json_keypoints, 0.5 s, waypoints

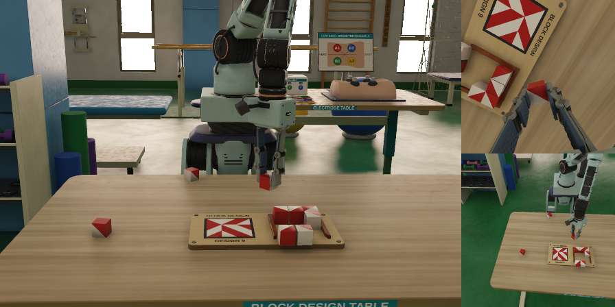R 485 65 98, 0 -1 -100, -71 -70 1, 31. Base. Camera 1600 -66 446, -97 3 -26, 3 100 1
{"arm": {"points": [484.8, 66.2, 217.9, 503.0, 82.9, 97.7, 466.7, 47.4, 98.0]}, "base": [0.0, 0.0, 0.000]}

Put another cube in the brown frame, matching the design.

{"arm": {"points": [591.9, 130.0, 217.3, 597.8, 148.7, 97.2, 589.9, 109.6, 97.4]}}
